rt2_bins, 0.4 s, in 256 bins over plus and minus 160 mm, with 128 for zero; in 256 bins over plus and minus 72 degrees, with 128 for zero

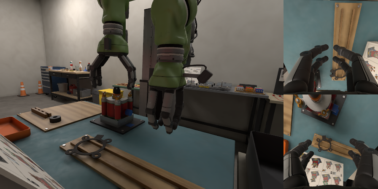R 436 97 201, 0 0 -100, -40 92 0, 101, tips 18 -58 147, 18 58 147, -18 58 146, -18 -58 146. L 466 301 124, 0 0 -100, 100 -1 0, 12, tips 18 14 147, 18 -14 147, -18 -14 147, -18 14 147. Base. Camera 776 429 263, -82 -53 -20, -55 83 3

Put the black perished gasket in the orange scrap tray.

0 127 128 128 128 128 128 51 128 128 128 128 128 128 128 128 128 128 128 128 127 128 128 128 128 128 231 128 128 128 128 128 128 128 128 128 128 128 128 187 128 128
